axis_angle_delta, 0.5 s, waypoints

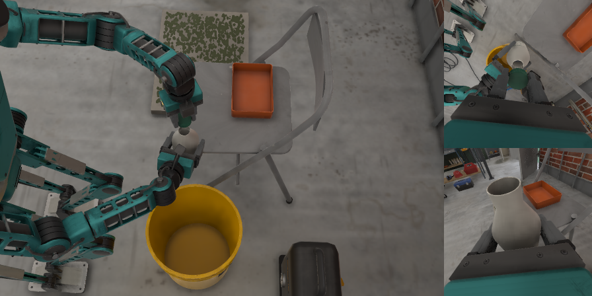R 502 150 618, 22 90 -37, 97 -24 0, 80. L 500 139 770, 0 0 -100, 89 46 0, 39. Camera 599 -463 1807, 0 45 -89, 100 3 2

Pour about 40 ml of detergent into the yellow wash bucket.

right position: 0.0 0.0 0.1; rotation: 0.71 -0.70 0.08 0.1; gripper: 7.0
left position: 0.2 2.0 -2.2; gripper: 2.9
